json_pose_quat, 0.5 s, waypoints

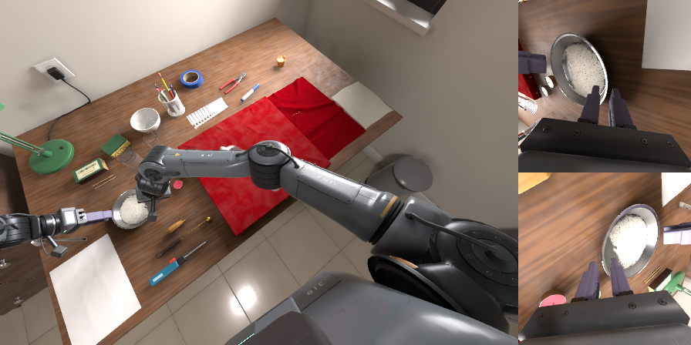R 537 247 783, 21 46 -86, 14 86 50, 23. L 563 417 784, 6 -51 -86, 14 86 -50, 20. Base. Camera 208 -28 1434, 31 -18 -93, -51 -86 0
{"right": {"position": [0.537, 0.247, 0.783], "rotation": [0.085, 0.093, 0.960, 0.250], "gripper": 0.023}, "left": {"position": [0.563, 0.417, 0.784], "rotation": [0.047, 0.062, 0.962, -0.261], "gripper": 0.020}, "base": [0.000, 0.000, 0.000]}

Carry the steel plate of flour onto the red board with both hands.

{"right": {"position": [0.542, 0.256, 0.766], "rotation": [0.086, 0.094, 0.960, 0.251]}, "left": {"position": [0.565, 0.407, 0.766], "rotation": [0.048, 0.062, 0.962, -0.261]}}
